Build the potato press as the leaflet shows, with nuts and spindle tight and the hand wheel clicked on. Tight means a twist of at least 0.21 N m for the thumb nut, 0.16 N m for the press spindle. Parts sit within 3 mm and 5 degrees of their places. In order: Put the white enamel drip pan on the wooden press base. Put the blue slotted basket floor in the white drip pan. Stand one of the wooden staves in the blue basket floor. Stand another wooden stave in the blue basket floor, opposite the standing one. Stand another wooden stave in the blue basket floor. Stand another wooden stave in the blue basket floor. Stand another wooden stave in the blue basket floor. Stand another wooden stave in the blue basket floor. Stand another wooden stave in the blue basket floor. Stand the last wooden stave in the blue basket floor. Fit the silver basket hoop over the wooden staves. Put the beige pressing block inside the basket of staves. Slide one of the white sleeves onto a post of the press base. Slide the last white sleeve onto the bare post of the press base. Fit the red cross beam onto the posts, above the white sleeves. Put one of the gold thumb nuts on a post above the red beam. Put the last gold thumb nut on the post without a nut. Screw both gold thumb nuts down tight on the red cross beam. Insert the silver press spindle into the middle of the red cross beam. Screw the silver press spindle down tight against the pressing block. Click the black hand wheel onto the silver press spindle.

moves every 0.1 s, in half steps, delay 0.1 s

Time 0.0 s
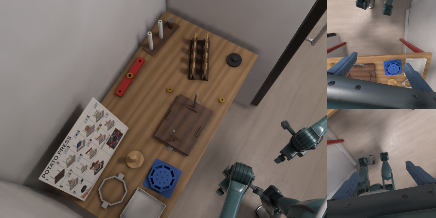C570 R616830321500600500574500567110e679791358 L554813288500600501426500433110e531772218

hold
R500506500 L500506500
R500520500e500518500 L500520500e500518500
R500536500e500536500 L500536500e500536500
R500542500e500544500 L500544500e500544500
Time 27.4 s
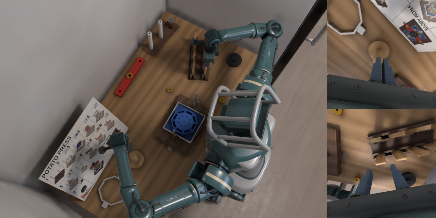C570 R545864446500600500508500600043e617825463 L446865330500600500499500600005e469800259

R499538498
R500546498
R500546498
R499542498502502500500
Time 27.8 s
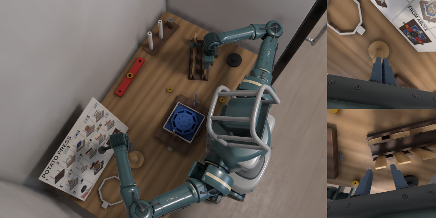C570 R544872445500600500508500600043e617826462 L445865330500600500499500600005e469800259

R498538500
R500522500500500500500
R500506500500500500495
R500500500500500500500
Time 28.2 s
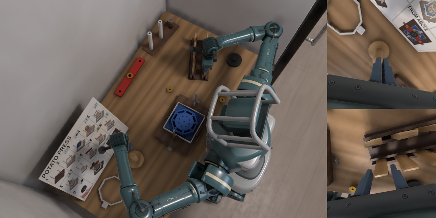C570 R544879445500600501509499600043e618827462 L445866330500600500499500600005e469800259

R500500500500500500495
R500500500500500500495
hold
R500500500500500500495
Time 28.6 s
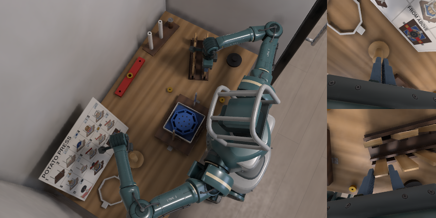C570 R544879445500600501509499600033e618827462 L445865330500600500499500600005e469800259

hold
hold
R500496500
R500478500500500500495
R500458500
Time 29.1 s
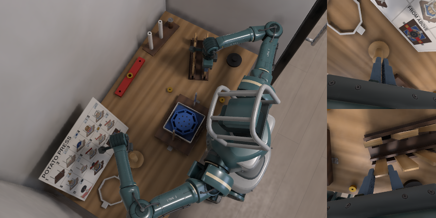C570 R544879445500600501509499600031e618827462 L445865330500600500499500600005e469800259

R500434500
R497420495500504500500
R478424472500522500500
R453440447499542498500e417472519
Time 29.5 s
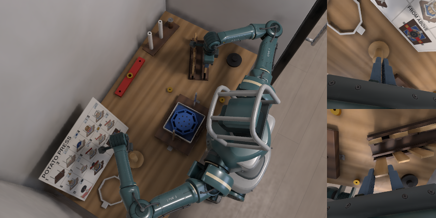C570 R544866445500600501510499599031e616825463 L445865330500600500499500600005e469800259

R434468426499558498500e395468518
R424492414500570500500e383468508
R424504407500574502500
R425506401498576501500
